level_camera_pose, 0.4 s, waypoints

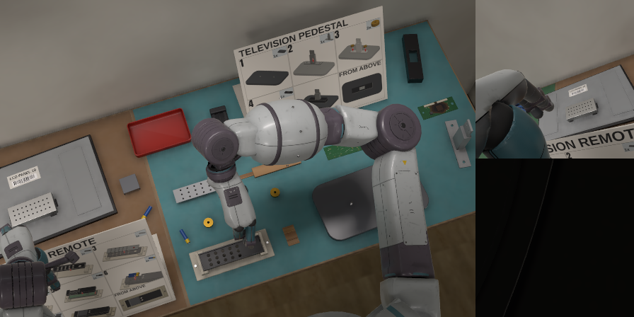R -40 1496 467, -1 100 -1, 27 -1 -96, 29, tips 24 24 133, 24 92 135, 8 54 93. L -488 1421 362, 0 100 0, 61 0 -79, 119, tips 21 14 152, 30 -130 154, 6 -130 154. Base. Camera 1757, -3 92 39, 100 3 0
R490874367499600499527499404029t500500500i500500500m500500500 L378855340500600500561500421119t500500500i500500500m500500500 B500500500

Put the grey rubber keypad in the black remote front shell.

R481859380499600499524500403028t499500501m500500499
